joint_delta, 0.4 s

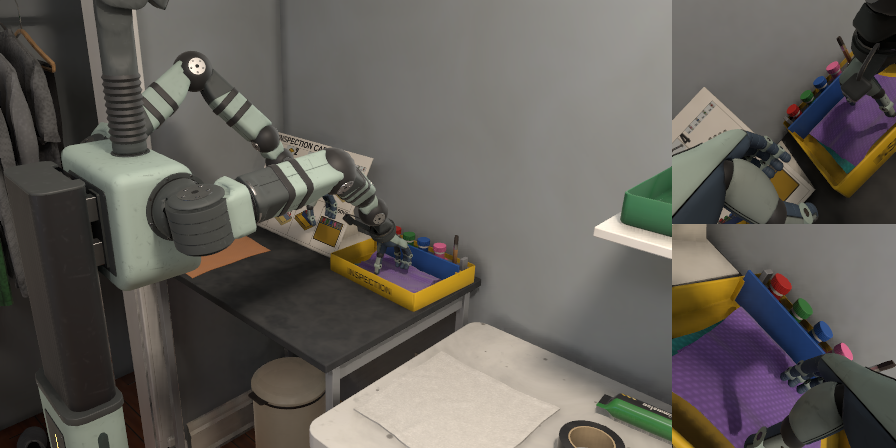R joints 99 1 38 56 31 -5 -18, 664 -75 44, -8 7 -99, 100 -1 -8, 67, tips 13 2 106, 17 81 106, 3 84 105, -11 84 102. L joints 129 6 26 101 21 12 1, 584 91 150, 6 -12 -99, -100 1 -6, 49, tips 12 -9 104, 17 -70 106, 3 -71 105, -11 -71 102. Torso joints 779. Base. Camera -387 -1089 757, 60 70 -38, 76 -65 0

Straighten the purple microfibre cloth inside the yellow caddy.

R482493496491493509503499t500502500i500498500m500497500r500499500 L500500500500500500500501t500499500i500500500m500500500r500501500 B500500500
